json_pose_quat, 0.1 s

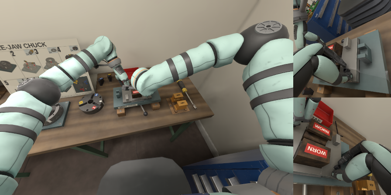R 476 -49 93, 0 1 -100, 93 -36 -1, 8, tips 13 25 104, 13 55 105, 6 37 62. L 533 73 93, 0 -1 -100, 72 69 -1, 8, tips 13 -25 104, 13 -55 105, 5 -36 62. Base. Camera 157 -7 490, 59 -7 -80, -9 -100 2
{"right": {"position": [0.476, -0.049, 0.093], "rotation": [0.006, -0.824, -0.566, -0.001], "gripper": 0.008, "thumb": [0.013, 0.025, 0.104], "index": [0.013, 0.055, 0.105], "middle": [0.006, 0.037, 0.062]}, "left": {"position": [0.533, 0.073, 0.093], "rotation": [0.001, -0.393, -0.920, 0.004], "gripper": 0.008, "thumb": [0.013, -0.025, 0.104], "index": [0.013, -0.055, 0.105], "middle": [0.005, -0.036, 0.062]}, "base": [0.000, 0.000, 0.000]}

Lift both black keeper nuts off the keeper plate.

{"right": {"position": [0.476, -0.049, 0.094], "rotation": [-0.001, -0.866, -0.500, 0.004], "gripper": 0.009, "thumb": [0.012, 0.024, 0.105]}, "left": {"position": [0.533, 0.074, 0.093], "rotation": [-0.001, -0.460, -0.888, -0.001], "thumb": [0.013, -0.024, 0.104], "index": [0.013, -0.054, 0.105], "middle": [0.005, -0.037, 0.062]}}
